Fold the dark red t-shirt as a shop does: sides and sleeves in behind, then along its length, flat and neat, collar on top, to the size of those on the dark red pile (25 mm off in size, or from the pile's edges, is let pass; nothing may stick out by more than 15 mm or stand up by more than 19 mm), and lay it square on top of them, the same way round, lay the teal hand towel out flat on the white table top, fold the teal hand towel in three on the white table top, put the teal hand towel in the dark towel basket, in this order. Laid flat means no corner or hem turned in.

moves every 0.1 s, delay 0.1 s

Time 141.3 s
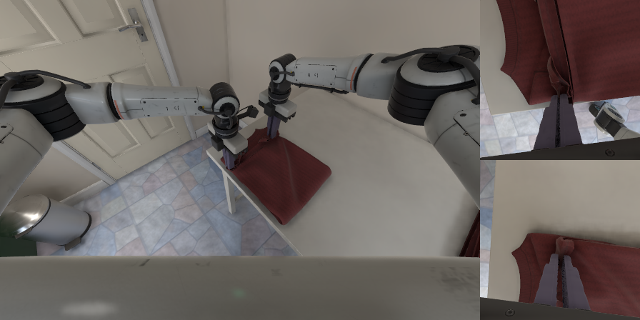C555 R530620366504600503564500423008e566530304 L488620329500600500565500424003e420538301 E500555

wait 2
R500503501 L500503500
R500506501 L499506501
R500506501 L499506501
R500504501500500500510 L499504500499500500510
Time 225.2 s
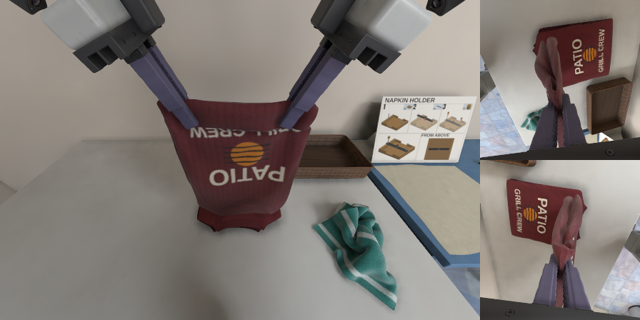C542 R517535315465592516501517401009e599516286 L476535315534593516499483599009e395516285 E500542

R499502490 L499502490
R499502490 L499502491
R500502490 L499502491
R500502490 L499502490
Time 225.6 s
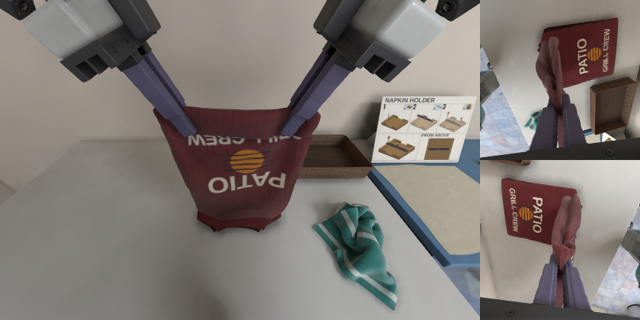C542 R517536311465593515501516401009e600516286 L476536310534593516499484599009e393516284 E500542

R500502491499500499500 L499502490499500500500
R500501494
L500500499
L500500500
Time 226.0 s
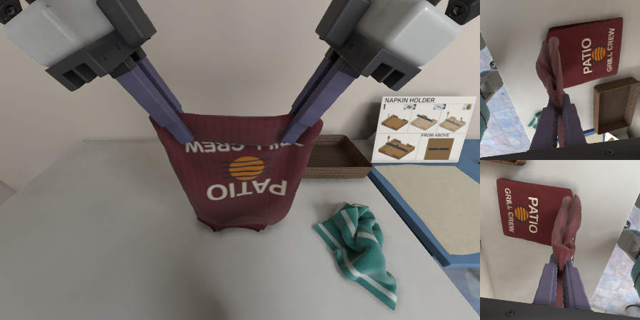C542 R517537307466593515500516401009e601516285 L476537307534593515499484599009e392517283 E500542

L500500500500500500500
hold
hold
R500500499
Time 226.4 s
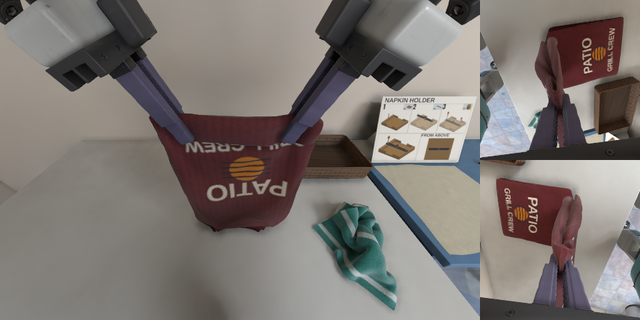C542 R517537307466593514501516401009e601516285 L476537307534593515499484599009e392517283 E500542

hold
hold
hold
hold
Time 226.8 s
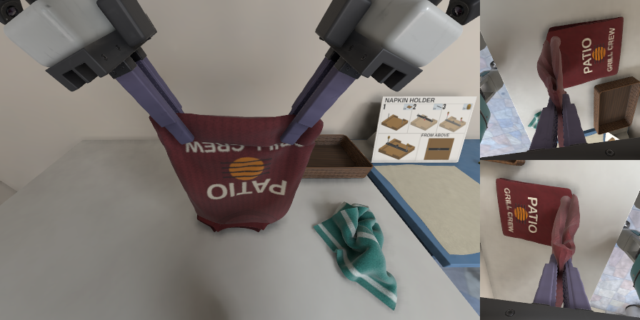C542 R517537307466593514501516401009e601516285 L476537307534593515499484599009e392517283 E500542

hold
hold
hold
hold
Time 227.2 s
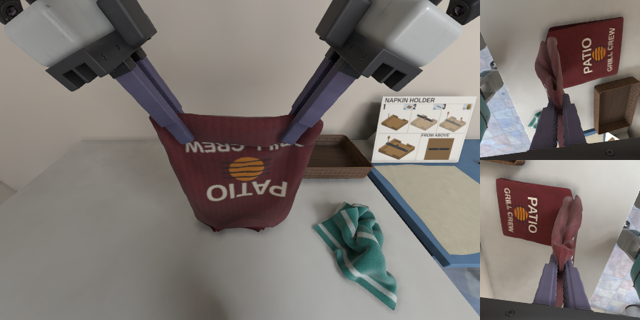C542 R517537307466593514501516401009e601516285 L476537307534593515499484599009e392517283 E500542

hold
hold
hold
hold
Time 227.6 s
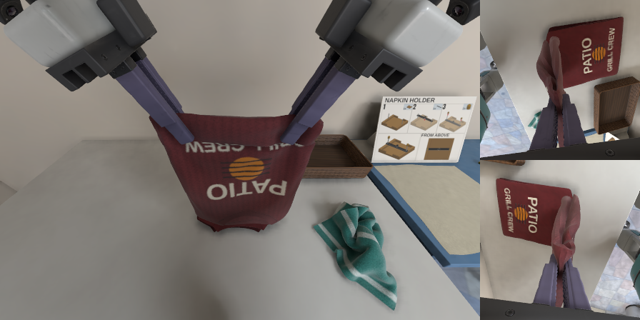C542 R517537307466593515501516401009e601516285 L476537307534593515499484599009e392517283 E500542

hold
hold
hold
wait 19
R499505495 L498505496
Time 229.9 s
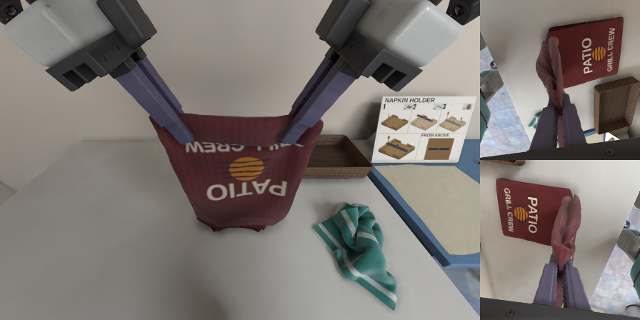C542 R517537307466593514501516401009e601516285 L476537307534593515499484599009e392517283 E500542

R497510491 L496510492
R496512492499499500500 L496512491499500500500
R496512494 L496512493
R497512496498500500500 L497512496
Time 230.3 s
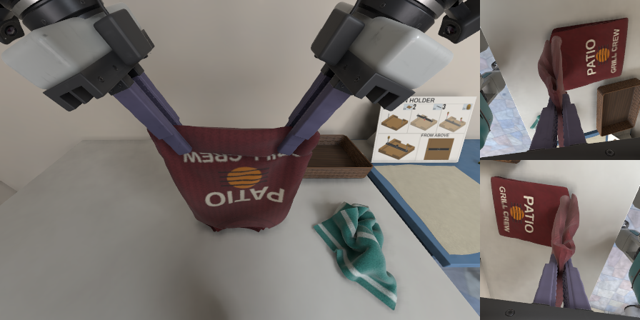C542 R515541304466593514501515401009e602518285 L474541304534593514500485599009e390519282 E500542

R498511498 L498511498499500500500
R498511501 L497511501
R498511504 L497511504499499500500
R498511507499500500500 L498511507
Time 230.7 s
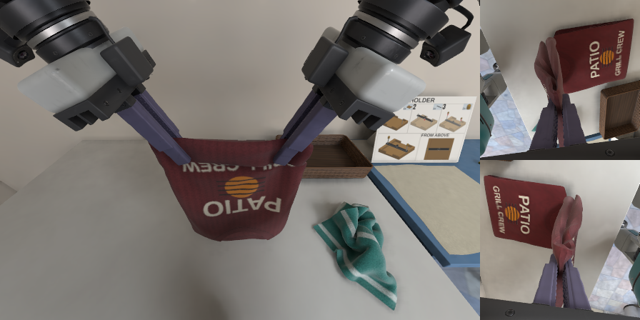C542 R514546304466593513501514401009e602520286 L473546303534593513500486599009e387522281 E500542

R498510509 L498511509499500500500
R499510511499499500500 L499510512499500500500
R500510512 L499509513
R500509514 L500508514499500500500
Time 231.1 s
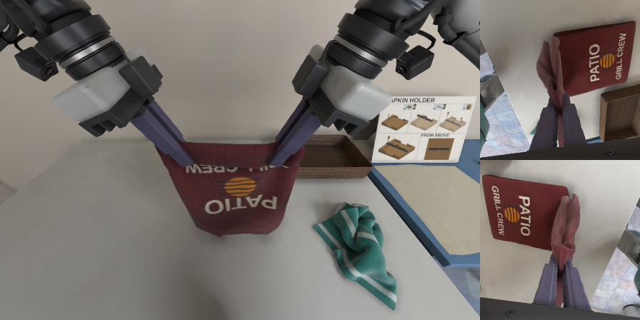C542 R514551308466593511501512401009e601523287 L473551308534593512500488599009e387525281 E500542

R500508516500500500500 L500508516
R500508518499500500500 L499508518
R500508520 L499508520500499500500
R500508520 L500508520499499500500
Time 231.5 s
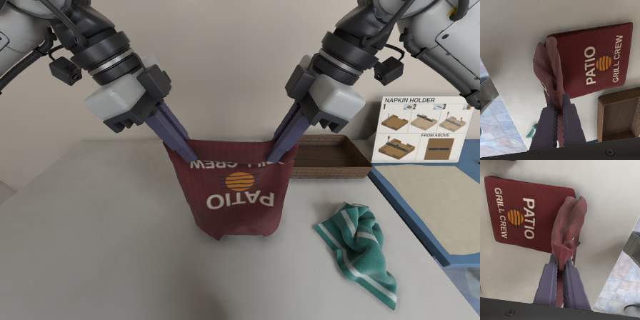C542 R514555315466593510501511401009e600526288 L472555315534593511500489599009e388528282 E500542

R500508519500500500500 L500508519
R500508518 L500509517
R500509516499500500500 L500509516
R501510515 L500509516
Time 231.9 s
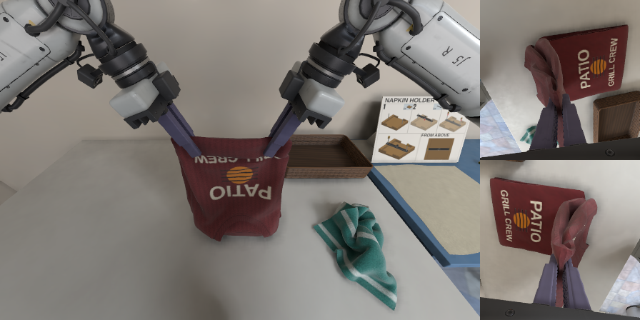C542 R513559324466594509501510401009e598528290 L472559323534593510499490599009e390530285 E500542

R501510515 L501510515499500500500
R500510515 L501510515
R500510515 L500510515
R501511514500500500500 L500511514
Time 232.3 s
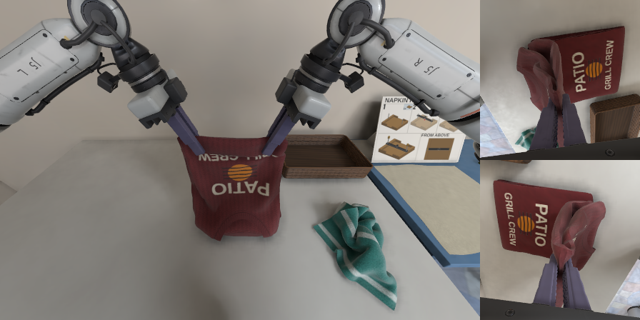C542 R513563330466594509501510400009e596531291 L473563330534594509500491600009e393532286 E500542

R501511513 L501511513
R501511513 L501511513
R501512512 L501512513
R501512511499500500500 L501513512
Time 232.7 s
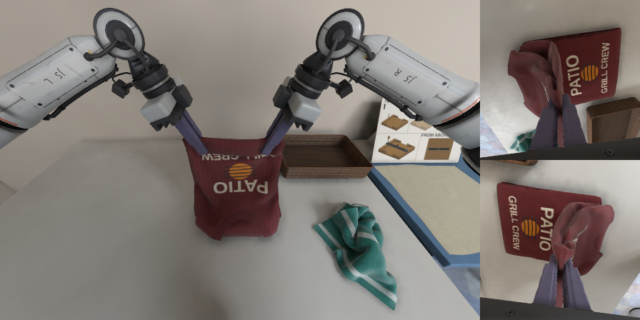C542 R514568336466594509501509400009e595533292 L473568336534594509500491600009e395534288 E500542

R502512511 L501512510499499500500
R501507507 L500507506
L500502502500500500500
R500499499
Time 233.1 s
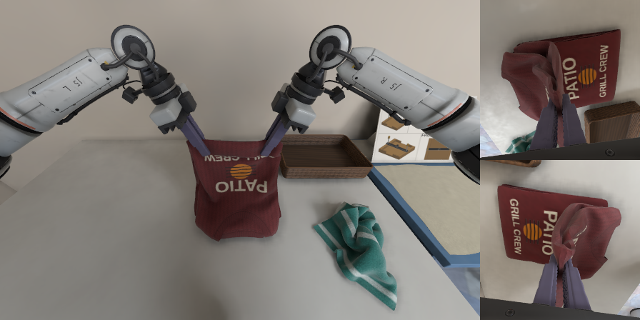C542 R514572340466594508501508400009e594535292 L473572340534594508499492600009e396536289 E500542

hold
hold
hold
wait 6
R500500505 L500500505
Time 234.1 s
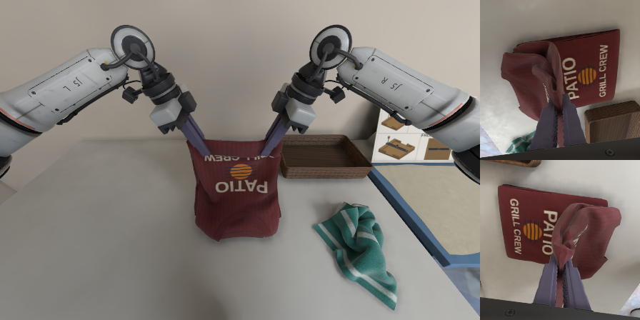C542 R514572340466594508500509400009e594535292 L473572340534594508500491600009e397536289 E500542

R501501509 L500501509
R501502511 L501502511
R501502511 L501502511
R501503511 L500502511
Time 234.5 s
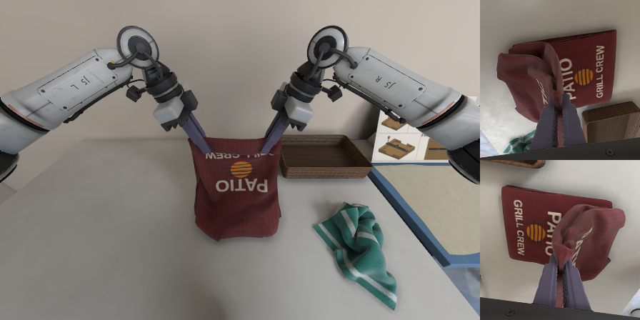C542 R515573344466594508501508400009e592535293 L474573344534594508500492600009e398536290 E500542

R500503511 L500503511
R500504511 L501504511
R501504511 L501504511
R501505511 L500505511
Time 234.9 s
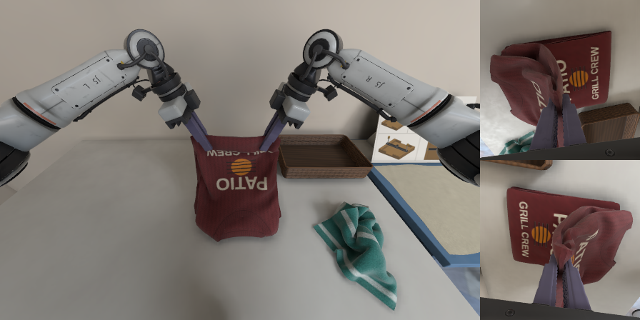C542 R515575349466594507501508400009e590535294 L474574349534594508500492600009e401536292 E500542

R501506511 L500506511
R500507511501500500500 L500507511501499500500
R500508511 L501508512
R501510511 L501509511
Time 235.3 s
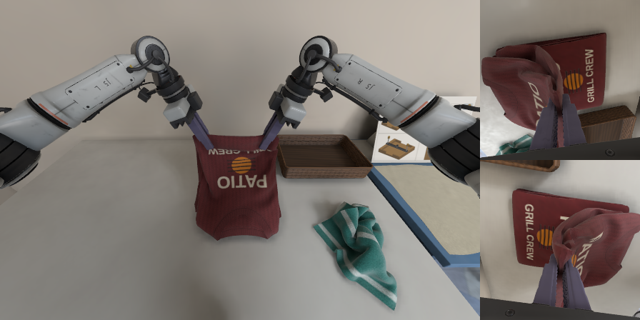C542 R515577354466594508500509400009e587536295 L474577354534594509499491600009e404537293 E500542

R501511512 L501511511
R501512512501500500500 L500512512501500500500
R501513511 L500513512
R501514511 L500514511
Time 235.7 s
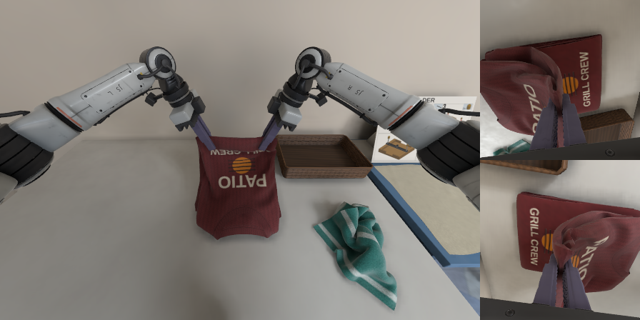C542 R515583359466594509500510400009e585538296 L474582359534594509500490600009e407538294 E500542

R500514511 L501515511
R500516511 L501515512
R501515511501500500500 L500515511501499500500
R500509507 L500510506
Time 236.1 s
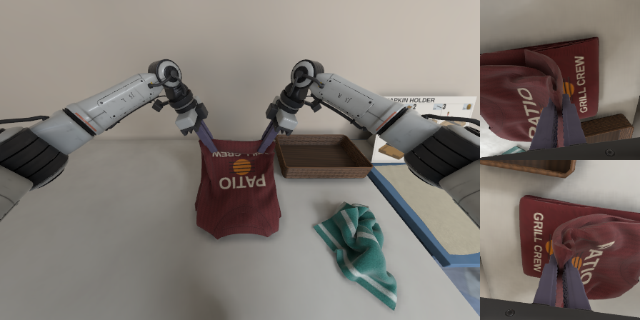C542 R515589364466593509500510400009e582540297 L474589364534593509500490600009e410541296 E500542

R500503502 L500503502
hold
hold
hold
hold
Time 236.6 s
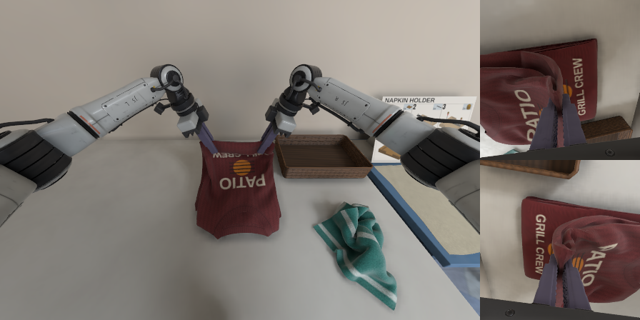C542 R515591365466593510500511401009e581541298 L474591365534593510499489599009e411542296 E500542

hold
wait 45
R501504505 L500504506500500500500
R501509511501499500500 L500509511
R500512513 L500512513501500500500
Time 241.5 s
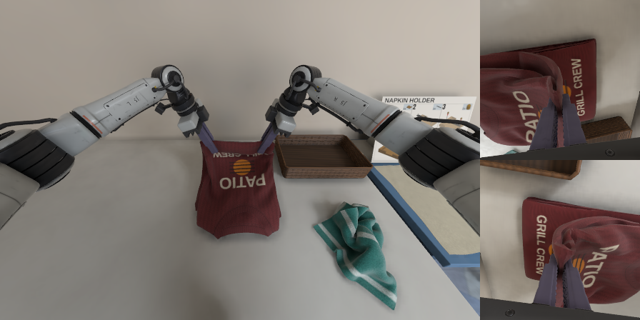C542 R516592367465593510500511401009e580541298 L474592367534593510499489599009e412542296 E500542

R500511513501500499500 L500511513502500500500
R500509512502500499500 L500510512502499500500
R500510511502500500500 L500510511
R501511510 L500511510501500500500
